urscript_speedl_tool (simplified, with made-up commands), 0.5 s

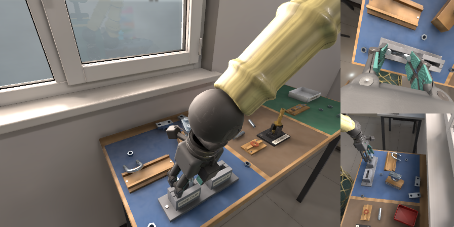R 39 371 297, -14 96 24, 85 0 52, 57. Camera 465, 0 51 86, 100 1 0

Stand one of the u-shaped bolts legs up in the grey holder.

speedl(in_tool([-0.006, 0.001, 0.019, 0.00, 0.00, 0.00]), a=5)
rq_move(128)
